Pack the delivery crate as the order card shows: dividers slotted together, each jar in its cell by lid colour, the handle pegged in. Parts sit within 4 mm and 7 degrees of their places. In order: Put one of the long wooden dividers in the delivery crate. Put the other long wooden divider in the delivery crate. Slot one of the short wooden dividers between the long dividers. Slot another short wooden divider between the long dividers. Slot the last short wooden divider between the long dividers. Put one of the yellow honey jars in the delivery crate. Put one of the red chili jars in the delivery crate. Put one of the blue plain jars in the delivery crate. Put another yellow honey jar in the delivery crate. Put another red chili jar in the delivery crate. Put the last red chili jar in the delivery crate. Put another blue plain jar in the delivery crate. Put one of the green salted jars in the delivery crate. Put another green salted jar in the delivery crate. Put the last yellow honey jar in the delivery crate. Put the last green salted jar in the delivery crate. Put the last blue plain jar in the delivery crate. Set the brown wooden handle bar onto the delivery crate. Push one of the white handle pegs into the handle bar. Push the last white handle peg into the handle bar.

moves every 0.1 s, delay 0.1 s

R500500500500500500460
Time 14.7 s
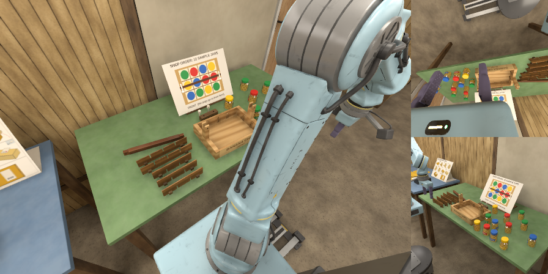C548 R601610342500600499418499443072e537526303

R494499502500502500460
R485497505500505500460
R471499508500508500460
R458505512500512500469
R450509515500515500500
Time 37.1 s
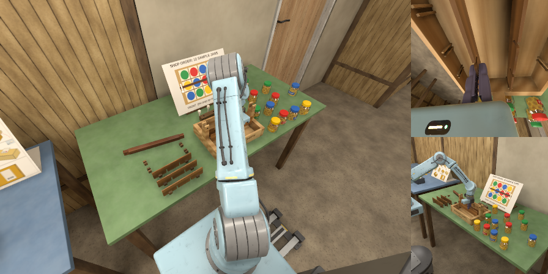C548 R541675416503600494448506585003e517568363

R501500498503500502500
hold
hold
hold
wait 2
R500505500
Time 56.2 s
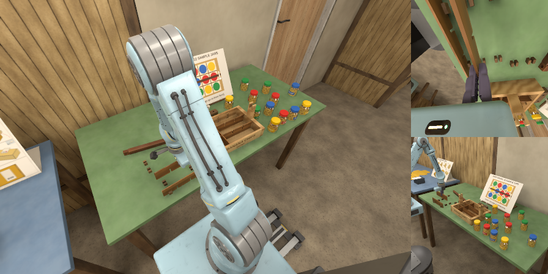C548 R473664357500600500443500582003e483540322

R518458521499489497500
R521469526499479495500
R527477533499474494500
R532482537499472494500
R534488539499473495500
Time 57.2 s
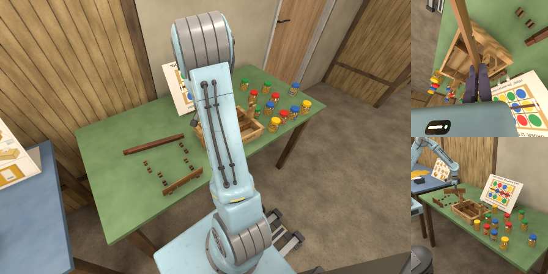C548 R506646395517598503402517506003e500541333

R534516541499474495500
R534519540500474495500
R533520539500474495500
R531521537500476495500
R524522530500481496500
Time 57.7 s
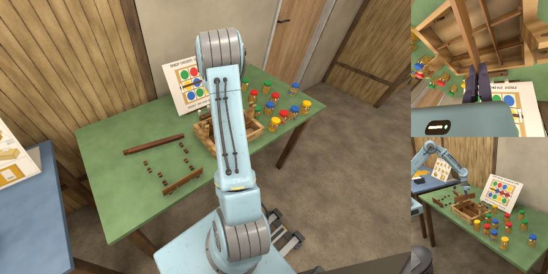C548 R524656416523597510412525460003e510553350

R516522519500487497500
R507523510
R502522503500498500500
R500515500
R500507500
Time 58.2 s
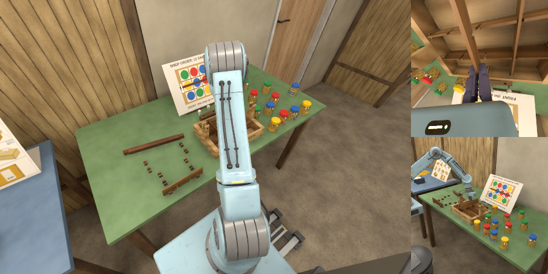C548 R529667422524596513419527449003e512560356

hold
hold
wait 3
R500506499
R499511499501501500500
R499510500
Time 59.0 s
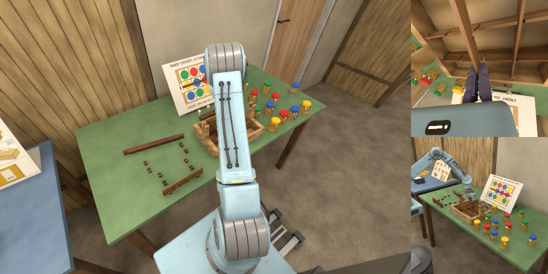C548 R529669421524596513418527449003e512562358

R499505501
R501503499
R501503498
R501503499
R500505500
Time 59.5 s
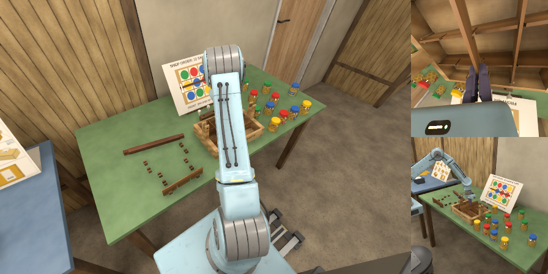C548 R529672421524596514418528450003e512563359

R500506500
R500506500
R499504499499500502500
R498504499497500504500
R500504500494500509500
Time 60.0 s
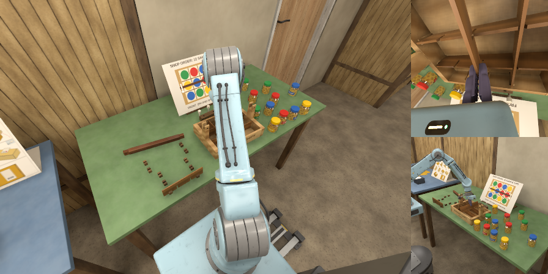C548 R529674421523597512418526450003e513564360

R503503501492500513500
R504503502492500514500
R504503502493500512500
R503501501496500508500
hold
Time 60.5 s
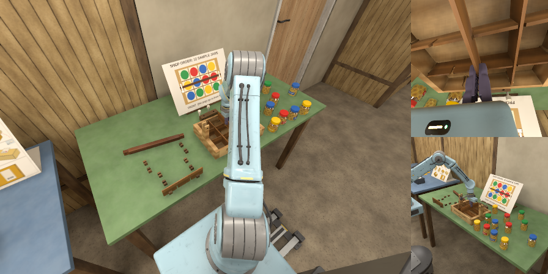C548 R530675422502600500415502448003e530568363

hold
hold
hold
hold
R500500500499500500500
hold
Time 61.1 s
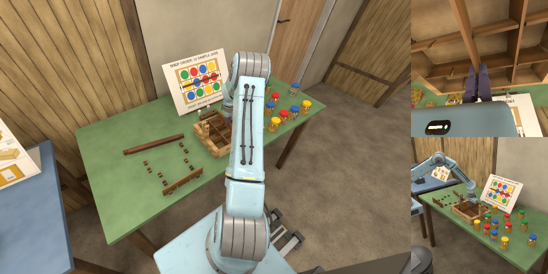C548 R530675422501600499415500448003e530569363

hold
R500504500
R500509500
R500513500
R500515500
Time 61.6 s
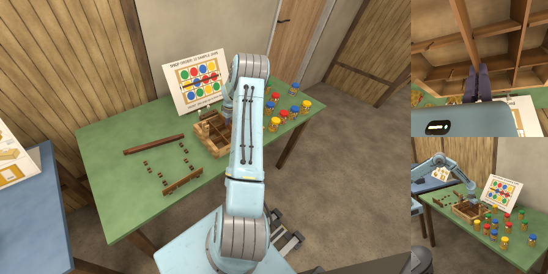C548 R530678422501600499415500448003e530570364

R501514500
R501511500
R500507499
R500504499500500500510
hold
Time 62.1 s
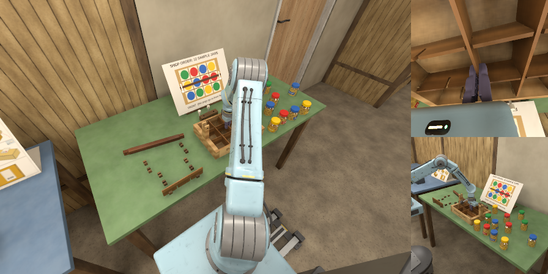C548 R530684422501600499415500448003e531574366

hold
hold
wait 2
R500501500
hold
hold
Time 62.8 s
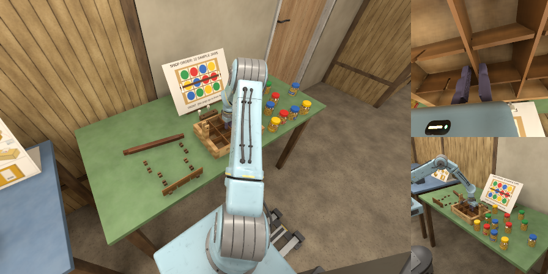C548 R530684422501600499415500448016e531574366

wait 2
R499498500
R499495499
R499485499
R498474498500501500504
R492470489500507500500
R484474477500513500500
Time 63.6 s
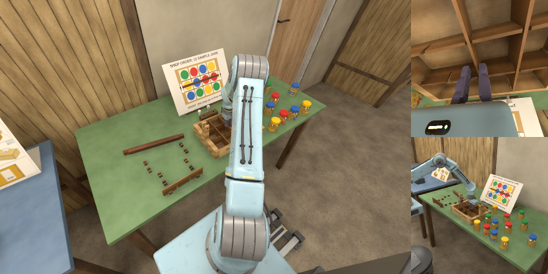C548 R529678421501600499414500448019e530570363

R476482465500520500500
R471490458500524500500
R469494455500526500500
R469494453500526500500
R469496453500526500500
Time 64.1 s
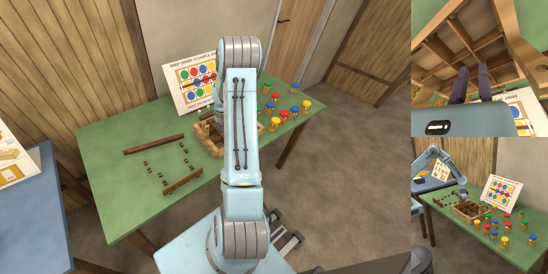C548 R515668400501600500401501489020e515551349

R469498454499526500500
R469500454499526500500
R469502453500527500500
R469504453500526501500
R469506453500527501500
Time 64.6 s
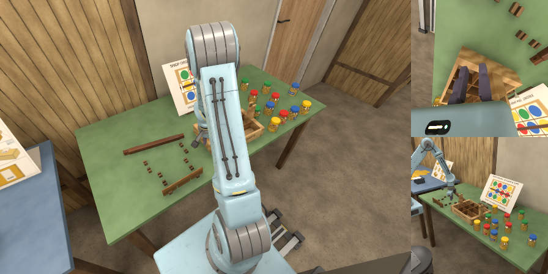C548 R498668375501600500408501538020e499543337

R469507453499527500500
R469509453499526500500
R472508457500524500500
R475508463500522500500
R483513475500514500500
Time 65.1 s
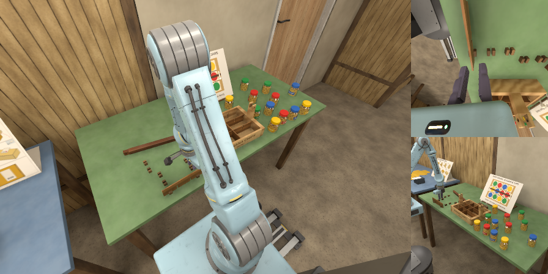C548 R484672352501600500433500574020e487542329

R493518489499506500500
R499513497499501501500
R499505500
R500501500
hold
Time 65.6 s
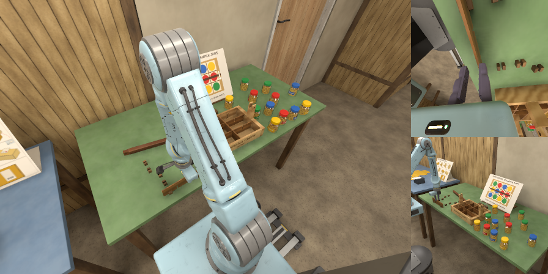C548 R479678345500600500443500582020e483546332

hold
hold
hold
R499507500
R500514500
R500517500
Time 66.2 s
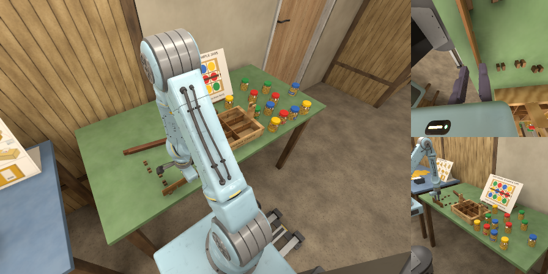C548 R479679345500600500443500582020e484547334

R500514500
R500510499
R501505499
R501502499
hold
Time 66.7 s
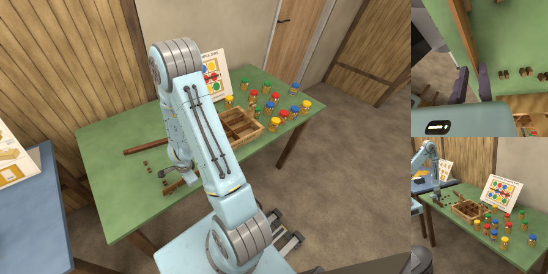C548 R479685345500600499443501582020e485553341

hold
R500500500500500499480
hold
R500500500500500500500
hold
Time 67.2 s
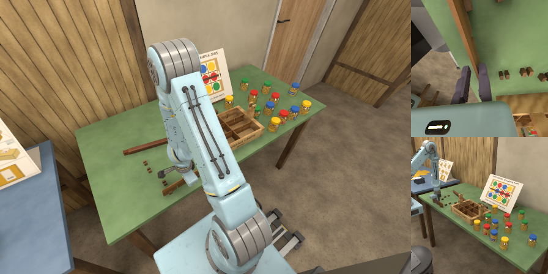C548 R479686345501600499443501582005e484553341

hold
hold
hold
hold
R500487500
R500473500
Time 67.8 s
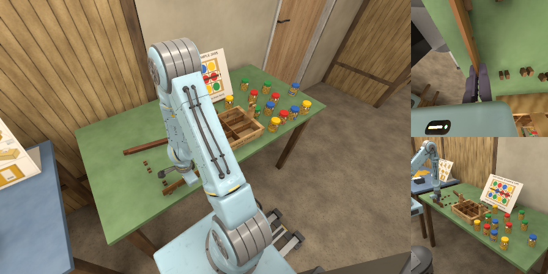C548 R479686345501600499443501582003e484553341

R501460502
R503454506
R509452511
R514453516499501500500e517475463
R519460522498509500500e520483478
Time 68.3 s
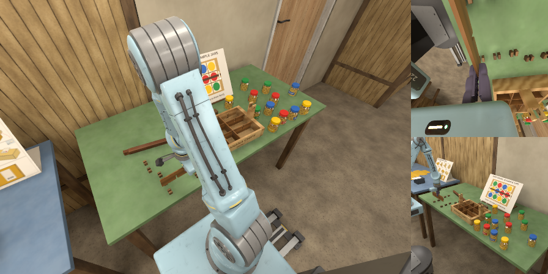C548 R482662349500600499443501582003e487535315

R523468526497518500500
R526476531496523500500
R531481536495526500500
R533487538495525501500
R534491540496523501500
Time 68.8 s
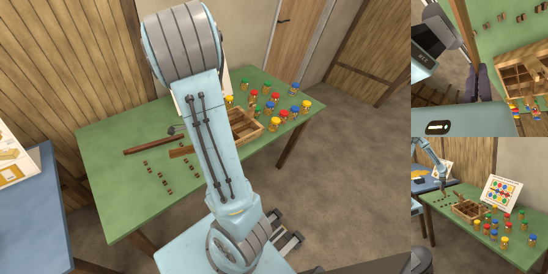C548 R496647365498600492477507597003e493534318

R535495540496522501500
R535497541496523501500
R535500540496523500500
R534502539496522500500
R535506540496523501500
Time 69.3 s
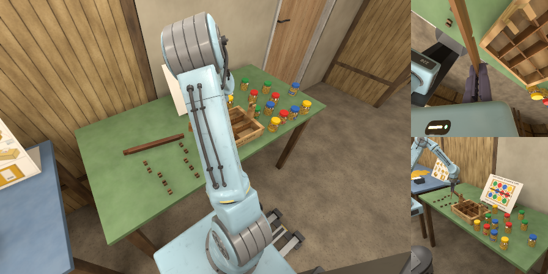C548 R512645384493599487516514598003e495541332

R534509539497522501500
R533511538497522501500
R533513539496521501500
R534515539496521501500
R533516538497522500500
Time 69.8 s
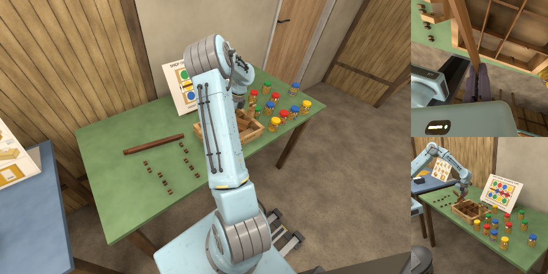C548 R531650406485597483554522581003e504558353

R532516537497522500500
R531517537497520501500
R525519530498516501500
R517521519499511500500
R508522510500506500500
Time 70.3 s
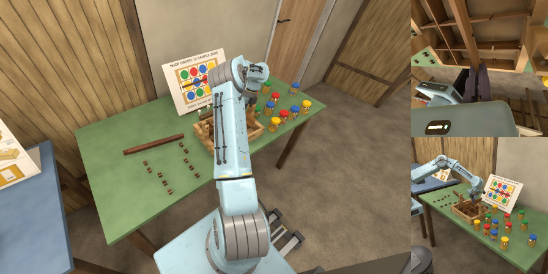C548 R548659425478596484579527554003e518579369

R502521504
R500514501
R499506500
hold
hold
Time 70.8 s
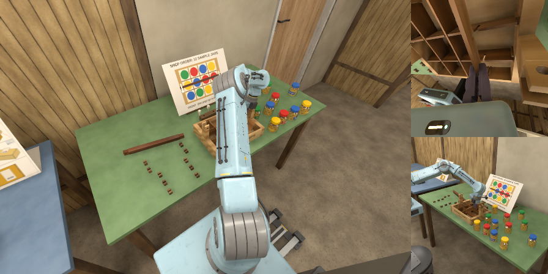C548 R550667427477596485582527550003e520586372

hold
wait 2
R500506499
R500512499
R500510499
R501505499
